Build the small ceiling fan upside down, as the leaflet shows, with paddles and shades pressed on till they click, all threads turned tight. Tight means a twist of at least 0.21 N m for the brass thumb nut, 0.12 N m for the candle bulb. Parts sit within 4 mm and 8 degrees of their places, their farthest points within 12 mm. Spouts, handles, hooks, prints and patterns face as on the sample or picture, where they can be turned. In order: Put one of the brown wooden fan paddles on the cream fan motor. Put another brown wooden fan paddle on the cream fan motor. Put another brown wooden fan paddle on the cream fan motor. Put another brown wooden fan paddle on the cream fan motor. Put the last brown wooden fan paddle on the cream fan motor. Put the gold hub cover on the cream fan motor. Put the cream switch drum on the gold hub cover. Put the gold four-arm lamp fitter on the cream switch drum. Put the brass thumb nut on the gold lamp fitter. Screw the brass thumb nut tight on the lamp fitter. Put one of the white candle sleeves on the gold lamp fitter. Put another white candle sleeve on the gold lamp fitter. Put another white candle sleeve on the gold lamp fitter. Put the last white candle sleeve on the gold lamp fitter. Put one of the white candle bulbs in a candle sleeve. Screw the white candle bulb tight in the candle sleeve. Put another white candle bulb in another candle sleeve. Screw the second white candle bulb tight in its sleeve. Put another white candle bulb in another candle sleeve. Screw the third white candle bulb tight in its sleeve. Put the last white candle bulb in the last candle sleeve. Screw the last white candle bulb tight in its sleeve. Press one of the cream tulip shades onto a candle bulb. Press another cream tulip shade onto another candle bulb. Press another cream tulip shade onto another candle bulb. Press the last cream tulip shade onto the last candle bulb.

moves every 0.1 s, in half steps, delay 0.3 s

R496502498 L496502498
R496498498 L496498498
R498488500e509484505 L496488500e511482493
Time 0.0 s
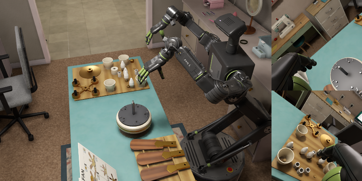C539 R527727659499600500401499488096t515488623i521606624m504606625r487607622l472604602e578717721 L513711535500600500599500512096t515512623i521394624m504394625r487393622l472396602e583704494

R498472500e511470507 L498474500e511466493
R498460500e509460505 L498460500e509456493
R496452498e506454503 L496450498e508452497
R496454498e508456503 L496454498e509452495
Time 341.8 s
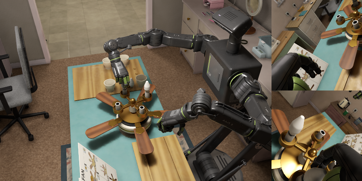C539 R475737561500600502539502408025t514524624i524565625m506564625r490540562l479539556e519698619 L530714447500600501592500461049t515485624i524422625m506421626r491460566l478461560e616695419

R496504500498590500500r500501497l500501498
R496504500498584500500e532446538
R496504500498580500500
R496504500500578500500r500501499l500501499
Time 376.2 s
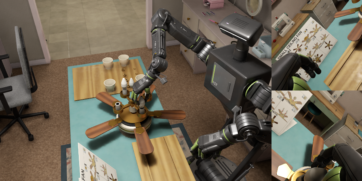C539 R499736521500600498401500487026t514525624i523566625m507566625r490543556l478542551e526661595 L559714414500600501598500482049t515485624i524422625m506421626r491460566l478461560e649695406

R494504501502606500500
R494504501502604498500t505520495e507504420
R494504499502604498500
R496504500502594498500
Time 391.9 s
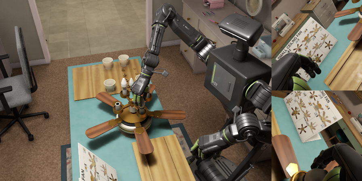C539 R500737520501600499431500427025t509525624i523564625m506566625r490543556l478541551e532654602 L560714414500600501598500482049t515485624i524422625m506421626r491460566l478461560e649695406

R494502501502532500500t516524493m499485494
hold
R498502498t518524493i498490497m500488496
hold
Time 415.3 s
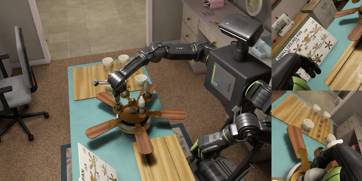C539 R467736529499600500498500600025t514524624i525564626m506565625r490542556l478541551e517687558 L559714414500600501598500482049t515485624i524422625m506421626r491460566l478461560e649695406

R492504499498444500500t500493500i500511500m500510500r500499502l500499502
R492504499498410500500t501494500i499509500m500508500r500499504l500499504e493450598
R494502499500394500500t501499500l500499503e498452606
R496502500500390498500t501502500i499501500r500499506l501499505
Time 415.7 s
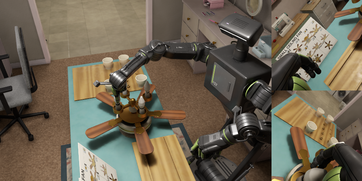C539 R467736529499600500487500599031t514521624i525567626m506567625r490542556l478541551e516686561 L560714414500600501598500482049t515485624i524422625m506421626r491460566l478461560e649695406

R498504498500390498500e505480613
R498504498500392500500r500500504l501499504
R498506498500392500500r500500502l500500502e512506608
R496504500498392498500l500500501
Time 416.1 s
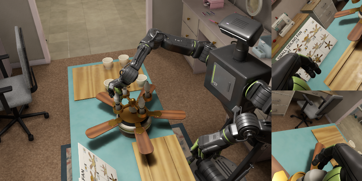C539 R466736529500600500424500565043t514518624i524576626m506575625r490541561l478540556e515679581 L560714414500600501598500482049t515485624i524422625m506421626r491460566l478461560e649695406

R496504500498398498500r500500501e516520588
R496504500500406500500
R496504500500412500500i500499499
R496506500498418498500
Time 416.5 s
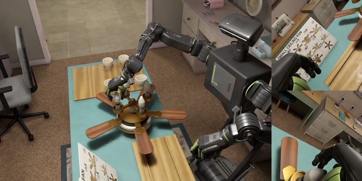C539 R467736529500600500401500489042t515519624i524575626m506575625r490540565l479539559e517681602 L560714414500600501598500482049t515485624i524422625m506421626r491460566l478461560e649695406

R496504500498420498500
R494504501500416500500e493546507
R494504501500414500500e487558490
R496506500500408500500e482566468
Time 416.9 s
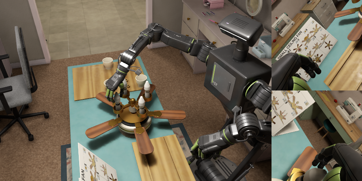C539 R467735528500600500435500424041t515519624i523574625m506575625r490540566l479539559e518689611 L560714414500600501598500482049t515485624i524422625m506421626r491460566l478461560e649695406

R496506502500398500500
R496504502500412500500
R496502500498454500500
R496502500500488500500
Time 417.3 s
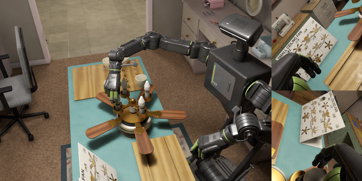C539 R467736528500600500495500400041t515519624i523574625m506575625r490540566l479539559e513702602 L559713414500600501598500482049t515485624i524422625m506421626r491460566l478461560e649695406

hold
hold
R492504501500500500500
Rt500505500i500496500m500495500
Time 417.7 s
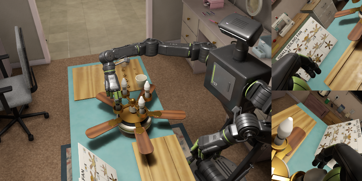C539 R467735528500600499526499403041t515519624i523574625m506575625r490540566l479539559e512702596 L560714414500600501598500482049t515485624i524422625m506421626r491460566l478461560e649695406

R492504501500504500500
R492506501502506500500t500505500i500496500m501495500
R494506501502506500500t500504500i500496500m501495500
R494502499500504500500t500504500m500495500
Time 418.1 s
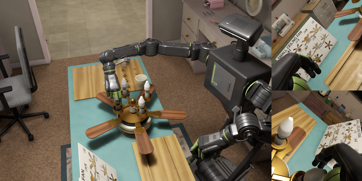C539 R467735528500600499526499403036t515521624i523572625m506573625r490540566l479539559e512702596 L559714414500600501598500482049t515485624i524422625m506421626r491460566l478461560e649695406

R494502499t500499500i500496501m500495500
R494502499500502500500m500500499
R494504501500504500500t500504499i500499500m500498499
R494504501500506500500t501514497i500497498m500495498r500500498l500500499
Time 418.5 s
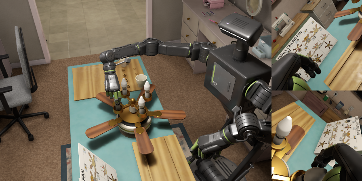C539 R467736529500600500522500402029t515524625i524568625m506567626r490540566l479539559e512702597 L560714414500600501598500482049t515485624i524422625m506421626r491460566l478461560e649695406

R494504501500514500500t502519496i499494498m499492498r500500497l501500497
R494504501498526500500t502517496i499494498r500500497
R494504501500552500500m499492497r500500497l501501497
R494504499500580500500i499493498m500492497r500500497
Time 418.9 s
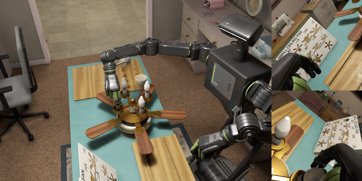C539 R467736529499600500519500402028t514524624i524567625m507567625r490540566l479539559e512702597 L560714414500600501598500482049t515485624i524422625m506421626r491460566l478461560e649695406

R494504499500592500500t502516496r500500497l500500498
R494504499498592500500t502518495i499492498m500491497r500500497l500500498
R494504499498590500500t502521494i499491498l500500498
R494504499498590500500t502522494m500490497r500501497l500501498
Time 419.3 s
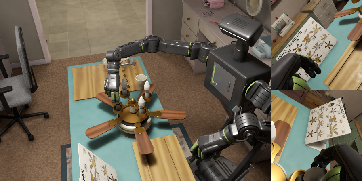C539 R467736529499600501473500404026t515525624i524567625m506566625r490540561l479540555e515701609 L560713414500600501598500482049t515485624i524422625m506421626r491460566l478461560e649695406

R494504499500592498500l500501498
R494504499500598498500m500490496
R494504499500604500500r499501499l500501499
R494504499500608500500
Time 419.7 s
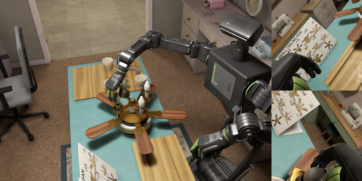C539 R467736529499600500424499435026t514525624i524566625m506565625r490540558l479540553e516697612 L560713414500600501598500482049t515485624i524422625m506421626r491460566l478461560e649695406

R492504499500608500500e487476420
R492504501502608498500t504522494r500502499e490480410
R494504501502610498500e496478407
R494506501502610498500e505464402
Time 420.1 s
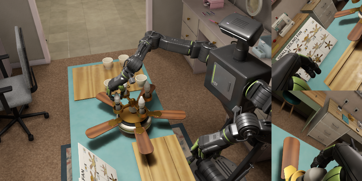C539 R467736529500600498401500514025t513525624i524566625m506565625r490542557l478542551e513693596 L560714414500600501598500482049t515485624i524422625m506421626r491460566l478461560e649695406

R494506501502608498500t506522493e515454401
R494506501502608498500e523460400
R492504499502604500500e525484402
R492504499500570500500e515500441
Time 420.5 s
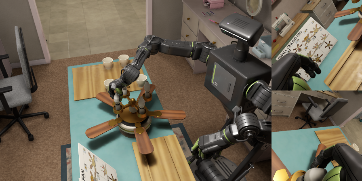C539 R467736529500600499441501581025t512525624i524565625m506565625r490543556l478542551e513687574 L560713414500600501598500482049t515485624i524422625m506421626r491460566l478461560e649695406

R492504499500530498500t507522494i498492498
hold
hold
R490504499500496500500t506519495i499493498m500491497
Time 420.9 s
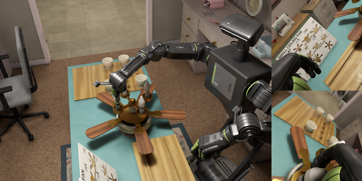C539 R467736529499600499497501600025t513525624i524566625m506566625r490543556l478542551e517688558 L560714414500600501598500482049t515485624i524422626m506421626r491460566l478461560e649695406

R490504501500492500500t502508499i500497499m500496499
R490504501498488498500t500499500i500501500m500501500
R490504499498478498500t499498500i500503500m500503500
R492504499500448498500t500496500i500505500m500505500
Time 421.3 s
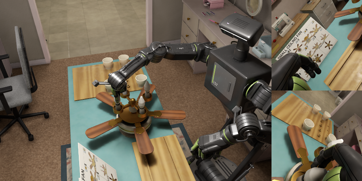C539 R467736529499600500496500600026t514525624i524566625m506565625r490543556l478542551e517687559 L560714414500600501598500482049t515485624i524422625m506421626r491460566l478461560e649695406

R494502499500418498500t501495500i500507500m500509500r500498503l500498502
R498502500500404498500t502495500i500506500m500507500r500499503l501498503e497454596
R500502498500402498500t502497500m500504500r500498506l501498506
R500504498500402498500t501500500r500500504
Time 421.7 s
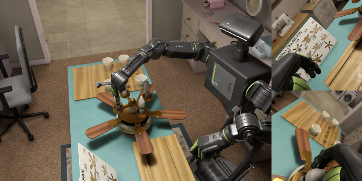C539 R466736529499600500467500594034t513520624i524570625m506570625r490543556l478542551e515683570 L559714414500600501598500482049t515485624i524422625m506421626r491460566l478461560e649695406

R498504498500402498500t501502500r500500502e509484602
R496504498500402500500t500502500r500500502l500500502
R496506498498402500500r500500502l500500502
R496504500498400498500
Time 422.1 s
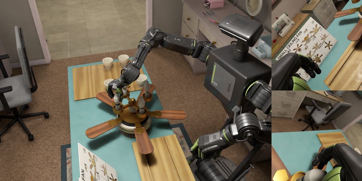C539 R466736529500600500417500555043t515517624i524575625m506575625r490541562l479539557e515679584 L560714414500600501598500482049t515485624i524422625m506421626r491460566l478461560e649695406

R498504500500402498500r500500502e517520582
R498504500500408500500
R496504500500414500500r500499501
R494504499498418498500r500499501
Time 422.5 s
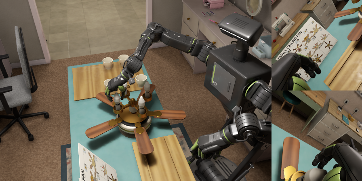C539 R466736529500600500403500475041t515519624i524575625m506575625r490541564l479539559e518683606 L559714414500600501598500482049t515485624i524422625m506421626r491460566l478461560e649695406

R494504499498418498500
R496504500500416500500e492548503
R496504502500410500500
R496506502500406500500
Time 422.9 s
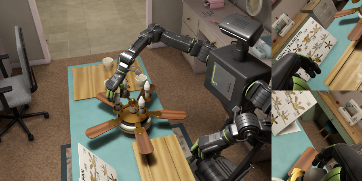C539 R467736528500600500432500427041t515519624i524575625m506575625r490541566l479539559e518688611 L560714414500600501598500482049t515485624i524422625m506421626r491460566l478461560e649695406

R496504500500404500500
R496504500500410500500
R494504499500446502500
R494504501500480500500
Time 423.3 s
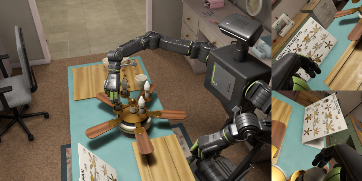C539 R467736529500600500490500400041t515519624i524575625m506575625r490540566l479539559e514698605 L559714414500600501598500482049t515485624i524422625m506421626r491460566l478461560e649695406

hold
hold
hold
hold
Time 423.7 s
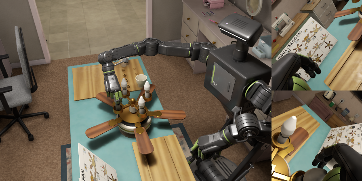C539 R467736528500600500533500406041t515519624i524575625m506575625r490540566l479539559e511700593 L560714414500600501598500482049t515485624i524422625m506421626r491460566l478461560e649695406

R492502501
R492502503
R492504501
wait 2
R494502501500502500500t500501500i500499500m500499500
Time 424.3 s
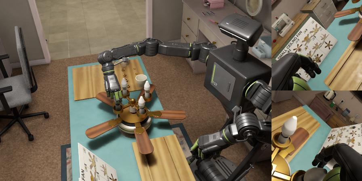C539 R467736529500600500533500406041t515519624i524575625m506575625r490540566l479539559e511700593 L559714414500600501598500482049t515485624i524422625m506421626r491460566l478461560e649695406

R496502500500506500500t500505500i500496500m500495500
R496502500500508500500
R496502500500506500500t500505500i500496500m500495500
Rt500504500i500496500m500495500
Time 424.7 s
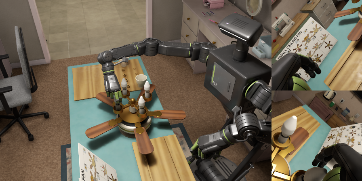C539 R467736529500600500531500405038t515520624i524573625m506574625r490540566l479539559e512700594 L559714414500600501598500482049t515485624i524422625m506421626r491460566l478461560e649695406

R494502499500502500500t500499500i500496500m500495500
Rt500499500i500496500m500495500
R494504499500504500500i500496500m500500499
R494504501500506500500i500495500m500501500
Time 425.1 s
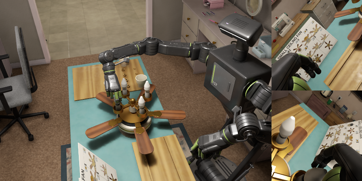C539 R467736529500600500528500404030t515523625i524569625m506568625r490540566l479539559e512700595 L559714414500600501598500482049t515485624i524422625m506421626r491460566l478461560e649695406

R494504501498514500500t500503500i500501500m500499500
R494504501498528500500t501510498i499497499m500495499r500500499l500500499
R494504501500556500500t502517496i499494498m500492497r500500497l501500497
R494502501500580500500i499492498m500492497e525470581
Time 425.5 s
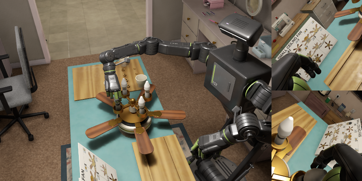C539 R467736528500600500524500403030t515521625i524565626m506567625r490540566l479539559e512700596 L560714414500600501598500482049t515485624i524422625m506421626r491460566l478461560e649695406

R494502501500588500500m499491497r500500497l501501497
R494504501500588500500t501515496i499491497r500500497
R494504499498586500500t502518495i498490497m499490496r500500497l500500498
R496502502498584500500t502520494i498489497m500490496r500500497l500500498e514462518
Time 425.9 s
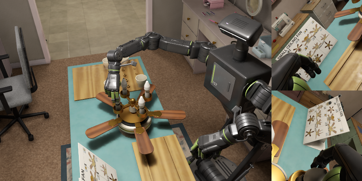C539 R467736529499600500478500402026t515524624i524566625m507566625r490540563l479539557e515698607 L559713414500600501598500482049t515485624i524422625m506421626r491460566l478461560e649695406

R496502502500584498500t502522494m500489496r500500497l500500498e508454497
R494504499500588498500l500501498e504452480
R496504502500596500500r500501498l500501498
R496504502500600500500e494464445
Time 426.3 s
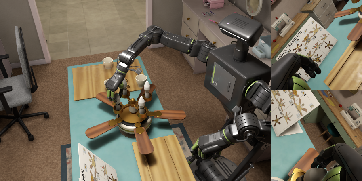C539 R467736529500600500420500440026t514524624i524565625m506565625r490540559l479540553e518688611 L559714414500600501598500482049t515485624i524422625m506421626r491460566l478461560e649695406

R494504501500606500500
R494504501500610500500t503521494r499501499l500501499e492474413
R494504501500612498500
R496504502500612498500
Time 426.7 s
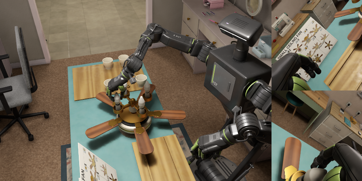C539 R467736529500600499400500499026t514524624i524565625m506565625r491541557l479541552e516683603 L560714414500600501598500482049t515485624i524422625m506421626r491460566l478461560e649695406

R496504500500610498500r500502499e501508405
R496504500502608498500e511504405
R496504500500606498500e514508409
R496504498500594498500
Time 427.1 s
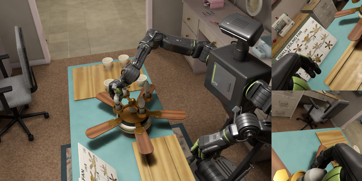C539 R467736529499600499439500579026t513524624i524564625m506565625r490542556l478542551e514682576 L560714414500600501598500482049t515485624i524422625m506421626r491460566l478461560e649695406

R494504497500556498500
hold
hold
Rt505522494
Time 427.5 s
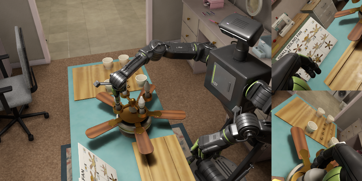C539 R467736529499600500497500600026t513524624i524564625m506565625r490543556l478542551e517688558 L559714414500600501598500482049t515485624i524422625m506421626r491460566l478461560e649695406

Rt504516496i499493498m500493497
R494502497498496498500t501505499i500498499m500498499
R494502497498492500500t499499500i500501500m500501500
R494504499500486500500t499496500i500503500m500503500
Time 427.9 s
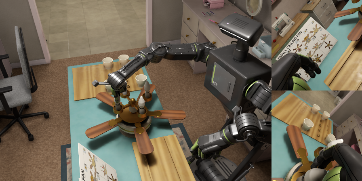C539 R467736529499600500498500600026t514524624i524564625m506565625r490543556l478542551e517688558 L560714414500600501598500482049t515485624i524422626m506421626r491460566l478461560e649695406

R494504499500474500500t499495500i500506500m500506500
R492504499500442498500t500493500i500509500m500510500r500499502l500499501
R494502499500410498500t501498500i500506500m500507500r500498506l501498505e496450592
R496502500500396500500m500503500r500498504l500498504
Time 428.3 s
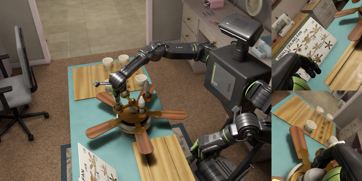C539 R467736529499600500490500599031t514521624i524567625m506567625r490543556l478542551e517687560 L559714414500600501598500482049t515485624i524422625m506421626r491460566l478461560e649695406

R496504500500394500500t501502500r500498506l501499506
R496504498498392498500r500499505e506478611
R496504498498394498500l501500504
R498504500500394500500r500500502
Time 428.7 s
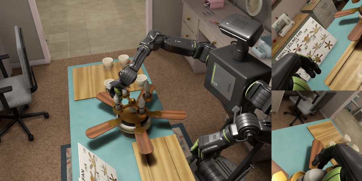C539 R466736529499600500431499572042t514518624i524574625m506575625r490541561l478540555e515680575 L560714414500600501598500482049t515485624i524422625m506421626r491460566l478461560e649695406

R498504500500394500500r500500501e515512600
R498504498500398498500
R496504498498402498500
R496506500498410500500
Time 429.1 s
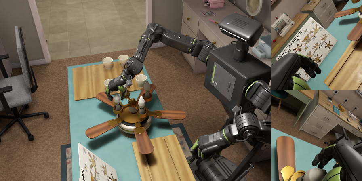C539 R467736529500600500400500491041t515519624i524574625m506575625r490540566l479539560e517680602 L559713414500600501598500482049t515485624i524422625m506421626r491460566l478461560e649695406

R494506501498418500500e508524537
R494504501500420498500
R494504499500420500500e495542509
R496504500500418500500e487560494
